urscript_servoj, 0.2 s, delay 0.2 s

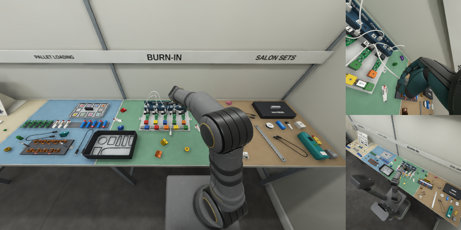R joints -24 19 -5 99 -42 49 60, 523 72 182, -12 -24 -96, 94 -34 -3, 0, tips 15 31 90, 16 44 91, 5 38 53. Torso joints 548. Base. Head 0 48. Camera 19 159 699, 67 0 -74, 0 -100 0
servoj([-0.4209, 0.3263, -0.0796, 1.7346, -0.7398, 0.8621, 1.0405])
rq_move(255)
set_thumb([0.015, 0.031, 0.090])
set_index([0.016, 0.044, 0.091])
set_middle([0.005, 0.038, 0.053])
set_torso([0.548])
set_base([0.000, 0.000, 0.0000])
set_head([0.0001, 0.8392])

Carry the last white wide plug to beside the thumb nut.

servoj([-0.3840, 0.4444, -0.0677, 1.7722, -0.5724, 1.0019, 1.0596])
rq_move(254)
set_thumb([0.016, 0.039, 0.086])
set_index([0.018, 0.036, 0.087])
